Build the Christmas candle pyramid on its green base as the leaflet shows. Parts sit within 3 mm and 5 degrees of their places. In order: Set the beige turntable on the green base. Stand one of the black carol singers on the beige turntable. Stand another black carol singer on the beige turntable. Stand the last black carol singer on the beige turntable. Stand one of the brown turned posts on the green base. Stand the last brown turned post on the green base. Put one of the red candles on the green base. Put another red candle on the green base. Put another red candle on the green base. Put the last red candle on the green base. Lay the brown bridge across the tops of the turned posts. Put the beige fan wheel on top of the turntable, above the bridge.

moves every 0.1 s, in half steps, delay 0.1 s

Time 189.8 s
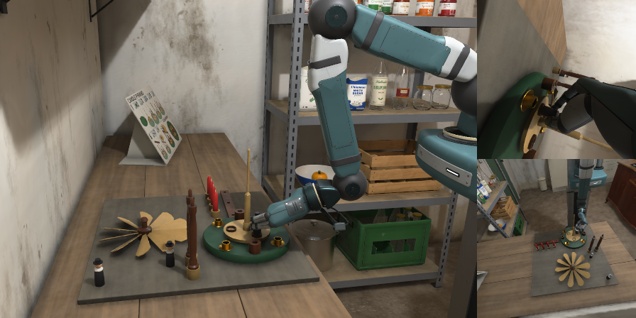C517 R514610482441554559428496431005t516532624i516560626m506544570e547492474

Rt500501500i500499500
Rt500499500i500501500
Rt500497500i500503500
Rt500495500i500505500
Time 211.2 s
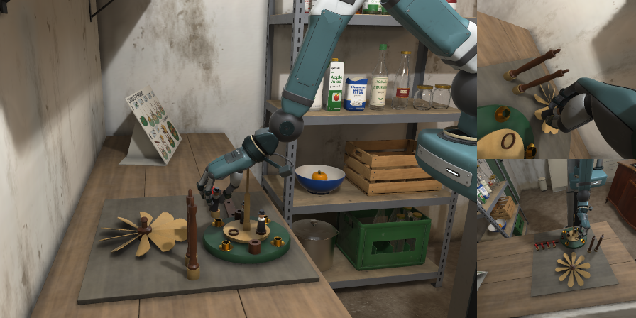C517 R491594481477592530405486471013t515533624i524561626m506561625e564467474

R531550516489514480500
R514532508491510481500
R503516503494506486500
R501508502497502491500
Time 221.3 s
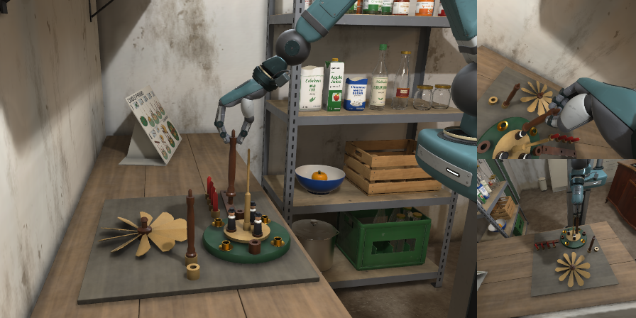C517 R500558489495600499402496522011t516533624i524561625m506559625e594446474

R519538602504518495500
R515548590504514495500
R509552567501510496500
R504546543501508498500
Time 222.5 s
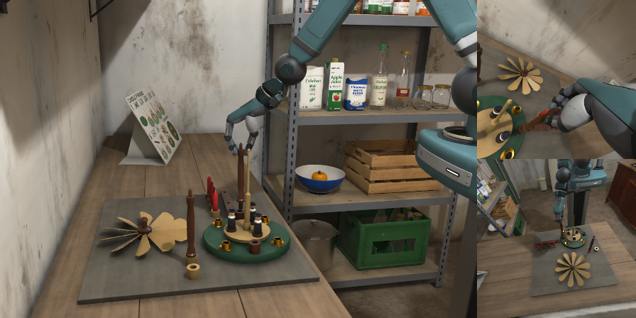C517 R504572512500600500407500536011t516533624i524561625m506559625e585452485

R500502500
R501504502499502502500
R501506502
R500508500
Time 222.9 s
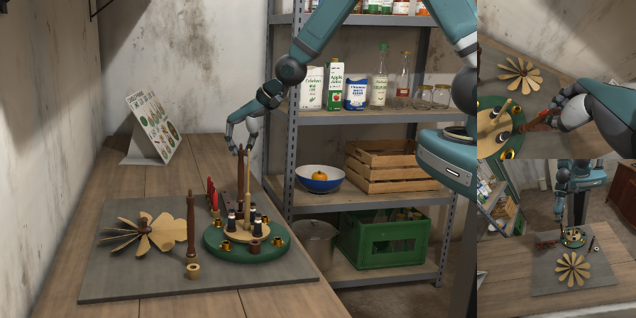C517 R504572512499600500407499537011t516533624i524561625m506559625e585452485

R500514500
R500518500
R500522500
R500522500
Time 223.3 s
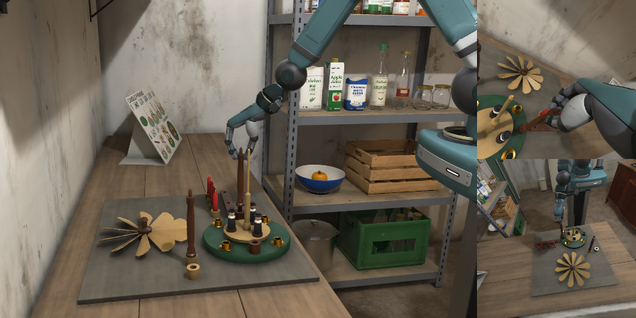C517 R504575512499600500407499537011t516533624i524561625m506559625e583453485

R500520500
R500514500
R502508501
hold
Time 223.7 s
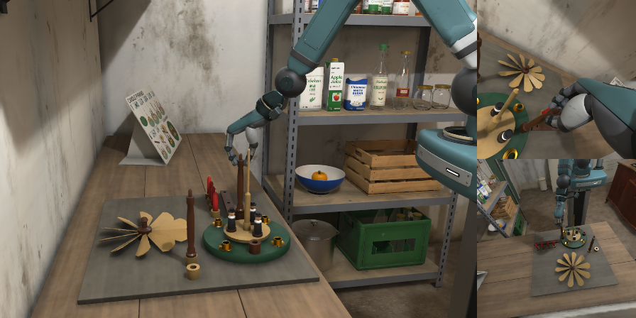C517 R504579512499600500407499537011t516533624i524561625m506559625e580455487

R500500500
hold
Rt500502500
Rt500501500m500499500
Rt500499500i500501500m500501500
Rt500497500i500504500m500504500
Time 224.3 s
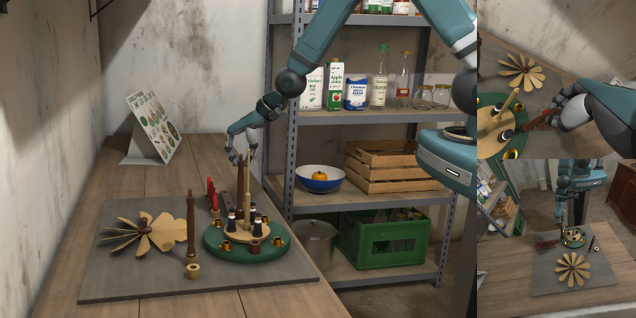C517 R504579512499600500407499537012t516533625i524561625m506558625e580455487

Rt500495500i500506500m500506500
Rt500494500m500508500
Rt500496500m500505500
hold
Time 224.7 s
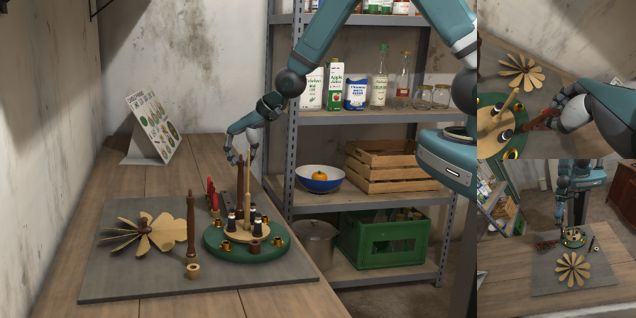C517 R504579512499600500407499537022t516528625i524566625m506564625e580455487

R500496500t500497500i500503500m500503500
R500480500
R499462498500498500500t500497500i500504500m500504500
R485454479500494500500t500498500
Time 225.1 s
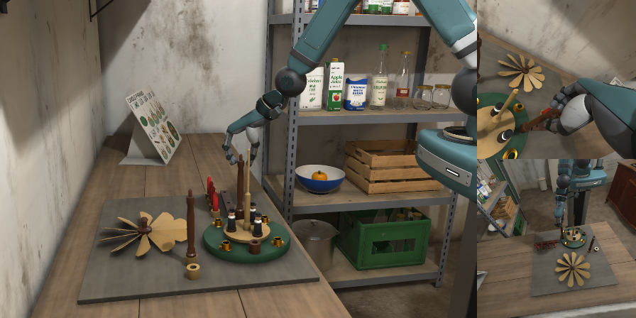C517 R504578512499600500407499537028t515525625i524568625m507569625e581455486

R470454455498490499500
R454468432498484499500
R444484414498480499500
R442496403498478499500
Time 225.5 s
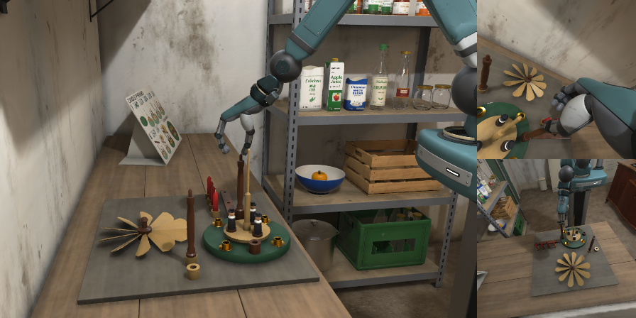C517 R499569504499600499405500531033t515523625i524571625m507571625e584452482

R441500399498478499500
R444506395499478502500
R446510396499478502500
R450516401499480502500
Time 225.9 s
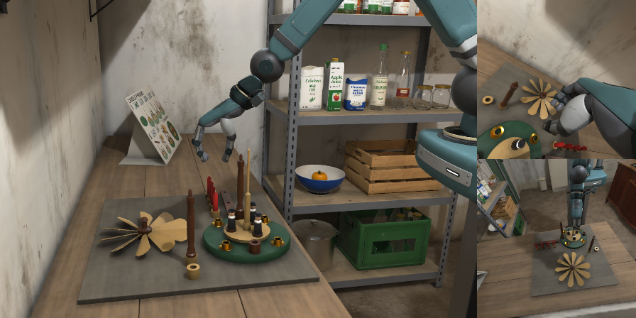C517 R487569485500600499401500515033t515523625i524571625m507571625e578455476

R455522407499482502500
R466526425501484502500
R478526447502488501500
R488522469
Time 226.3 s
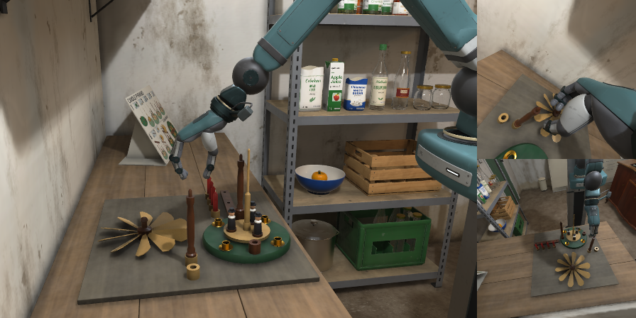C517 R478573467499600500400499502033t515523625i524571625m507571625e571460470

R494516486500496500500
hold
hold
R501500498
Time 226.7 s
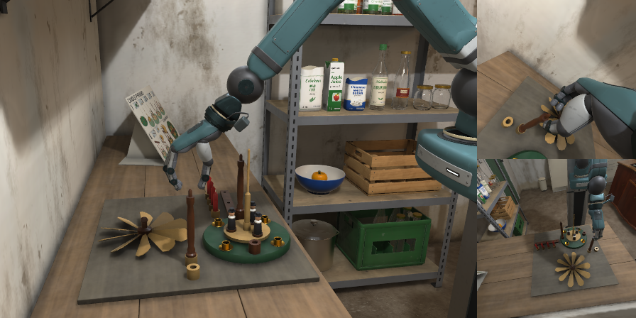C517 R476577463500600500400500498033t515523625i524571625m507571625e568463468

hold
hold
hold
R502512501t500501500i500498500m500498500
R500526500i499500500m500499500
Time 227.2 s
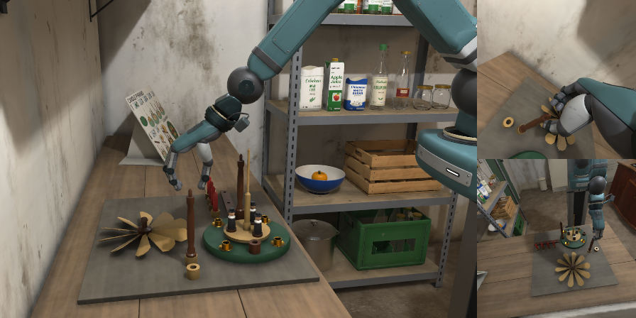C517 R476577463500600500400500498033t515523625i524571625m507571625e568463468

R499534502t500504499i500499500m500498499
R499532502t500502500i500498500m500498500
R502524501t500503500i500499500
R500516500m500499500
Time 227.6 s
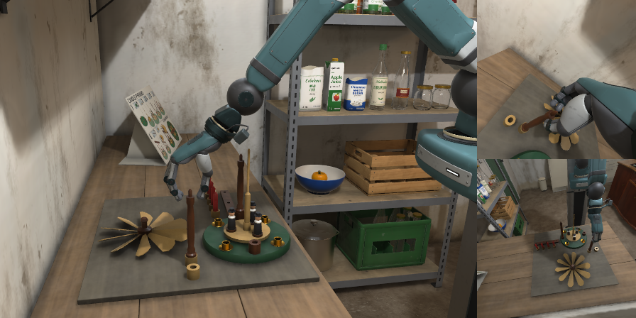C517 R476583463500600500400500498028t515526624i524569625m506569625e565465468

Rt499500500
R500502500t500499500i500499500
hold
Rt500505500i500496500m500496500
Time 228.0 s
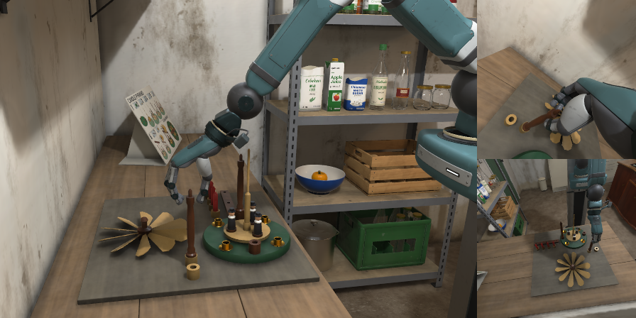C517 R476585463500600500400500498027t515526624i524569625m506568625e564467468

Rt500505500i500496500
Rt500505500i500496500m500496500
Rt500504500i500496500m500495500
Rt500504500i500496500
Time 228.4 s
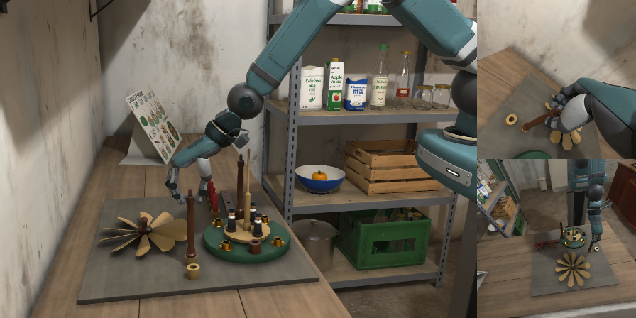C517 R476585463500600500400500498018t515531624i524564625m506564625e564467468

Rt500504500i500496500m500495500
Rt500504500i500495500m500495500
Rt499500500i500495500m500501500
Rt500503499i500499500m500499500
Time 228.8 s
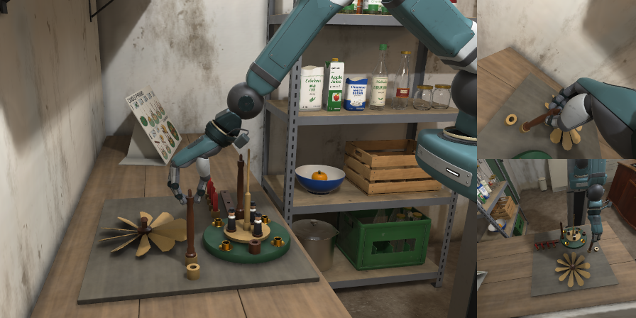C517 R476585463500600500400500498011t515533625i524560626m507559626e564467468

Rm500499499
Rt501506498i500500499m500497499
Rt501505499
Ri500498499
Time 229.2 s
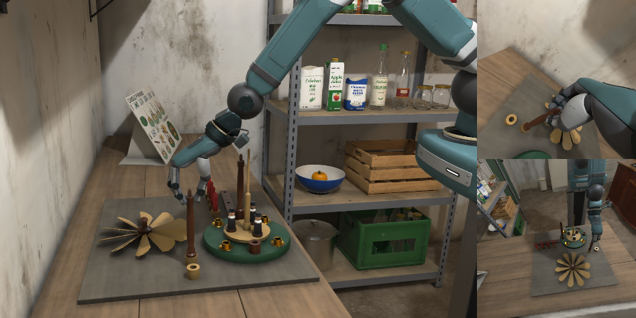C517 R476585463500600500400500498011t515534624i524560625m507560625e564467468

hold
hold
R500480500
R504460501
R522448503
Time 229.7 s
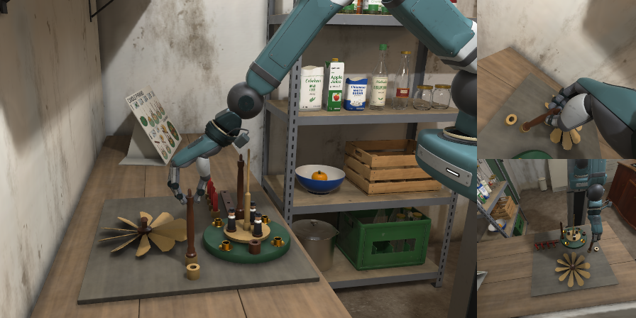C517 R476584463500600500400500498011t515534625i524560625m507560625e564466468

R546452506501502498500
R576462510
R602474516500504500500
R611482519500504500500
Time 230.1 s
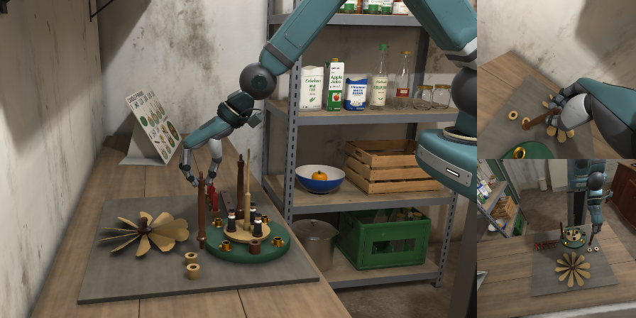C517 R485574464500600500400500499011t515534625i524560625m507560625e574457468

R607486520500504500500
R587492516501504498500
R565496513501504498500
R539502510
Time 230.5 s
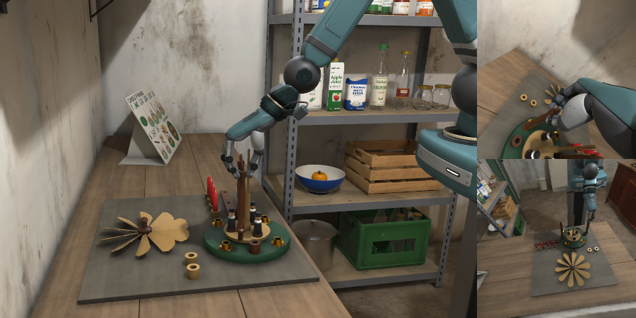C517 R506571467499600500400499502011t515534625i524560625m507560625e588448470

R521506506501502498500
R508504502
R504502501
hold
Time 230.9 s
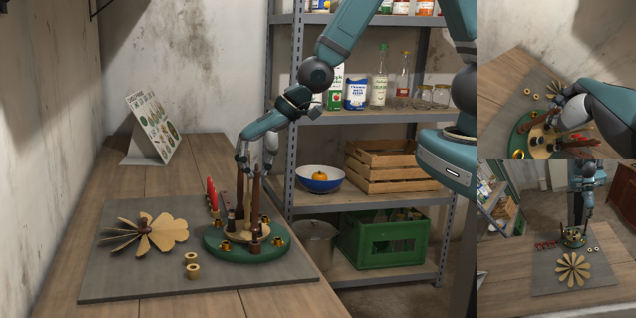C517 R512572469500600500400500503011t515534625i524560625m507560625e591447470

hold
hold
R500502500500498500500
R502502499502498501500
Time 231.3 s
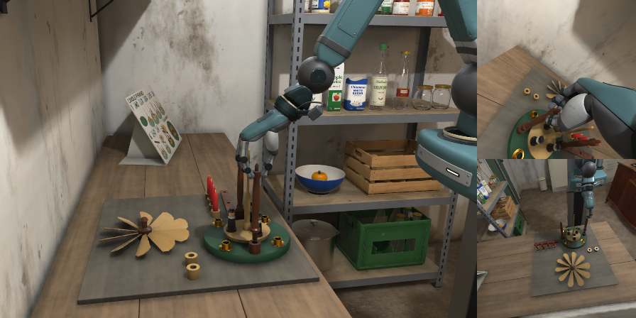C517 R512572469500600500400500503011t515534625i524560625m507560625e591447470

R502504499502498501500
R502506501
R500510500
R500514500
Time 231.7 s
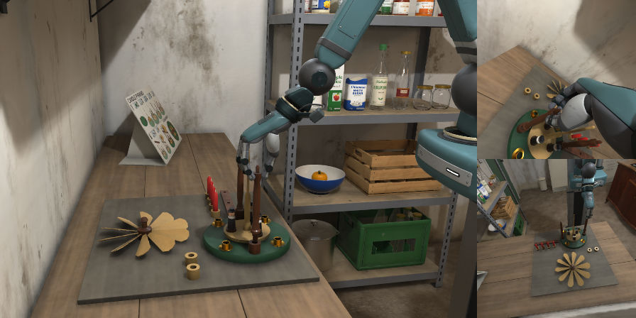C517 R512573469500600501400500502011t515534625i524560625m507560625e591447470

R500518500
R500522500
R500522500
R500520500
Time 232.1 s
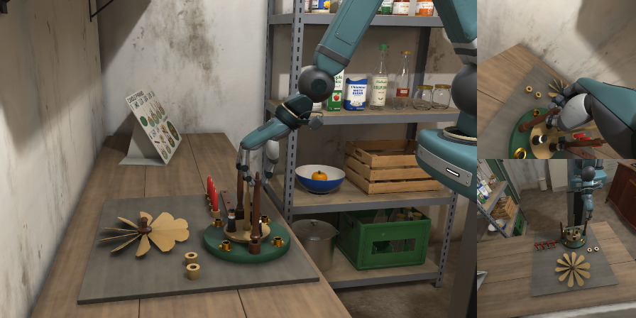C517 R512577469500600501400500502011t515534625i524560625m507560625e588449470

R500516500
hold
hold
hold
Rt501503500m500498500
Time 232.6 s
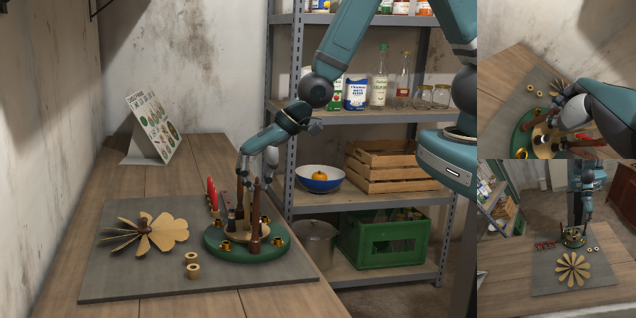C517 R512579469500600501400500502011t515534625i524560625m507560625e585450470

Rt500501500i500499500m500499500
Rt500499500i500501500m500501500
Rt500497500i500504500m500504500
Rt500495500i500506500m500506500
Rt500493499i500507500m500507499
Rt500495499i500503500m500504499
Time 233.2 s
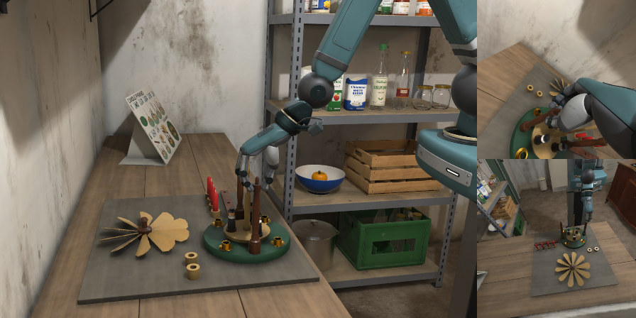C517 R512579469500600501400500502017t515531625i524563625m507563626e585450470

Rm500502500
R500498500t500497500i499502500m500502500
R500480500
R499460502
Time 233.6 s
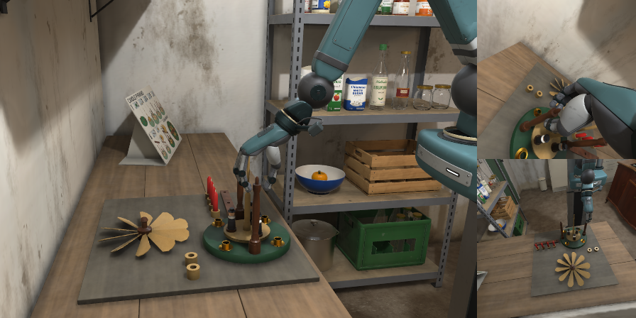C517 R512579469500600501400500502026t515526624i524567625m507568625e585450470

R489446509501500496500
R473448521501502490500
R449472543501506484500
R430502567503508478500
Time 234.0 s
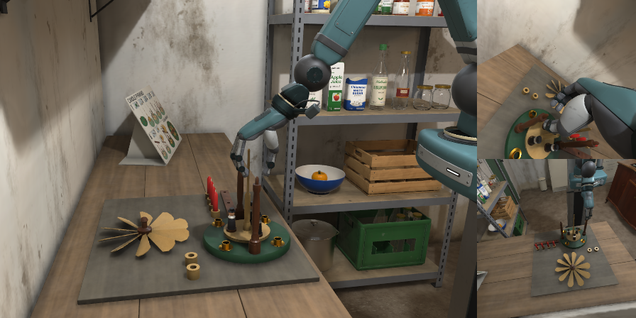C517 R510570471503600501400503503029t515525624i523569625m507569625e591447470

R425526582503508476500
R430536586502506480500
R442542589503506484500
R451546594504504487500
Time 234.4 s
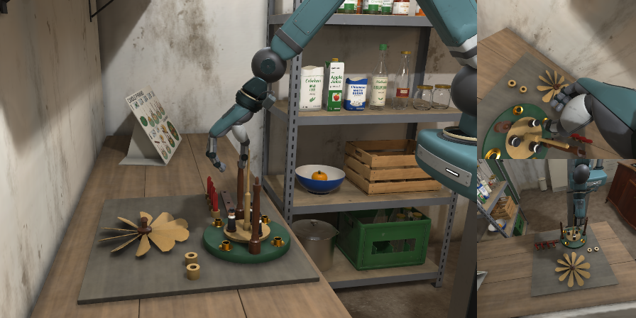C517 R496573485519598502402518508029t515525624i523569625m507569625e578455476

R458552596503504489500
R467554596504504493500
R477556597504504495500
R486558596504502495500
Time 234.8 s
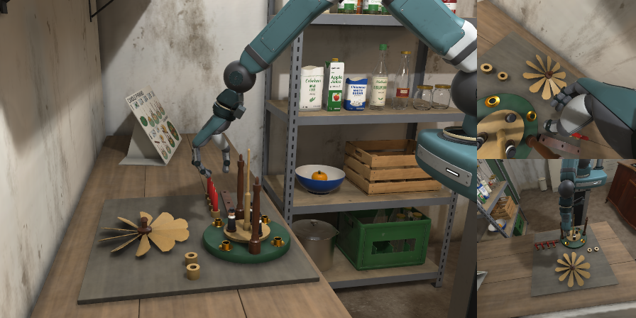C517 R487584504527596503404527512029t515525624i523569625m507569625e565467485

R494562590504502495500
R499564581503504497500
R503556559501504496500
R503544539499504496500
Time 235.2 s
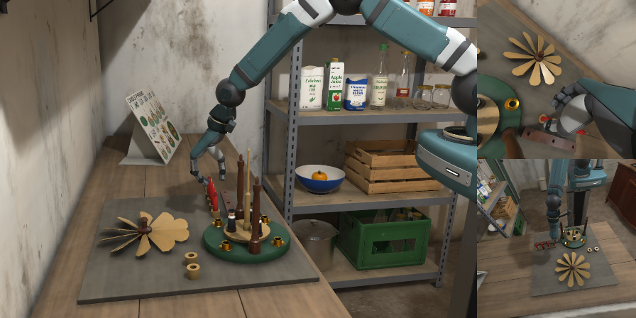C517 R485596522532595505406531514029t515525624i523569625m507569625e559479495

R502530521499504496500
R501520511499502498500
R501510504499502498500
R502504501
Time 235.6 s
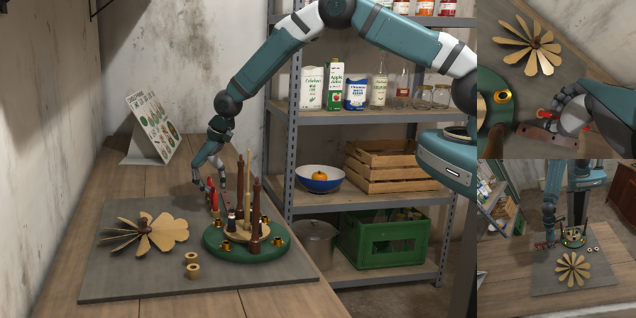C517 R486603528535594503407534516029t515525624i523569625m507569625e556486499

hold
hold
R500518500t500501500
R501536502t500503500i500499500m500499500
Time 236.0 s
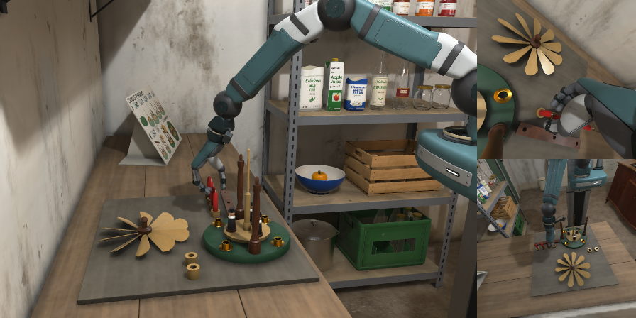C517 R486604528535594502408534517029t515525624i523569625m507569625e556486499

R501540502i500497500m500497500
R499528502i500499500m500499500
R500514500i500497500m500498500
Rt500502500i500499500
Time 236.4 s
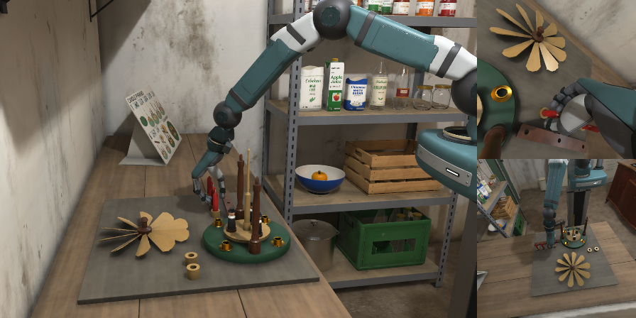C517 R486611528535594502408535517025t515527624i523567625m507567625e554491500

Rt499500500i500501500m500501500
Rt500502500i500499500m500499500
Rt500504500i500496500m500496500
hold
Rt500504500i500495500m500496500
Rt500504500i500495500m500496500
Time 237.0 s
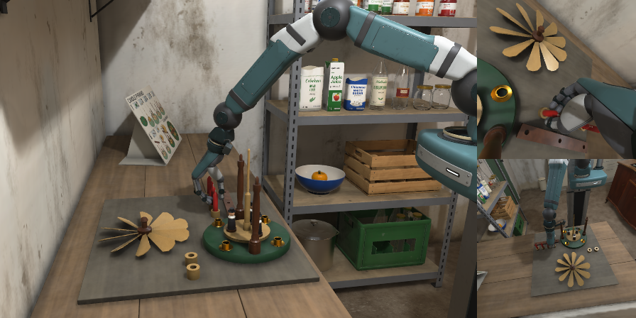C517 R486611528535594502408534517017t515531624i523563625m507564625e554491500

Rt500504500i500495500m500496500
Rt500504500i500495500m500496500
Rt499500500i500495500m500495500
Rt500503499i500499500m500499500
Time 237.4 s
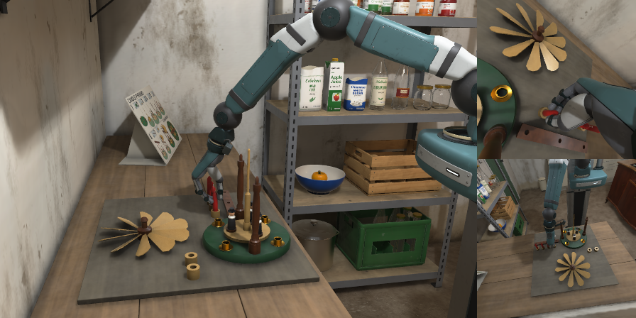C517 R486611528535594502408534517010t516534625i524559626m507560625e554491500

Ri500500499
hold
hold
hold
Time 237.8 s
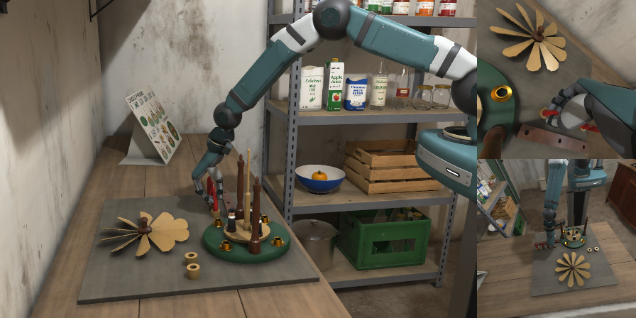C517 R486611528535594502408534517010t515534624i524558625m507560626e554491500

R500480500
R501460496
R500452473499500502500
R500458444499500504500
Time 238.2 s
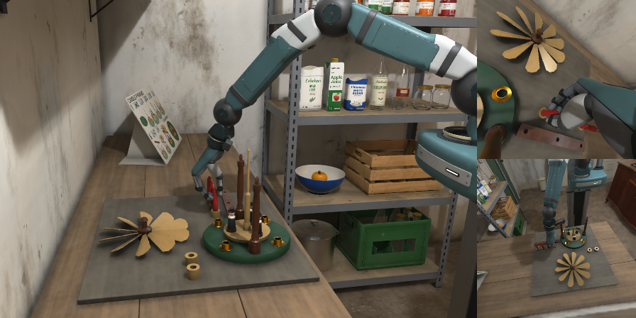C517 R486607528535594502408534517010t516534624i524559625m507560626e555489500

R503466413498498506500m500498499
R509476400500494508500
R514484412500492508500
R516492434502492509500
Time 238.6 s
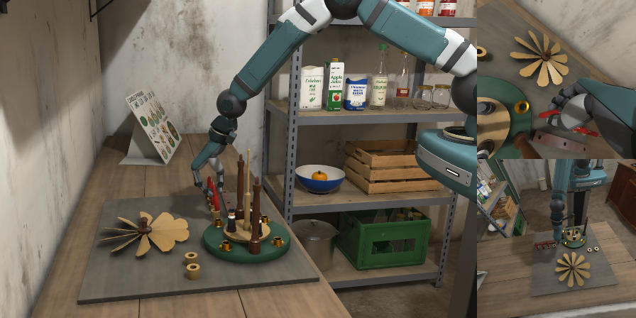C517 R487600513531595502406530515009t516535624i524558625m507560625e558479491

R511500457500494506500
R505506476501498504500
R502506488
hold
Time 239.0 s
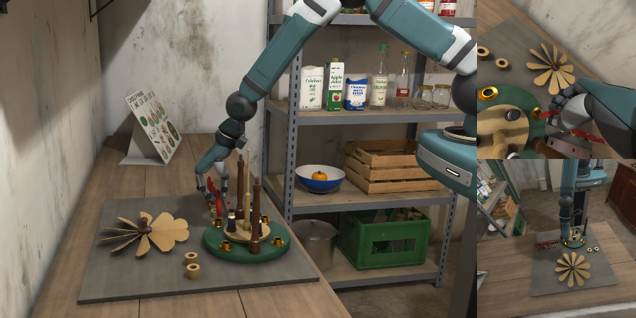C517 R489600503526596504404525511009t516535624i524558625m507560625e559475487

R500500500500500500500
hold
R500500500499500502500
R502500499500500506500
R502500499501502511500
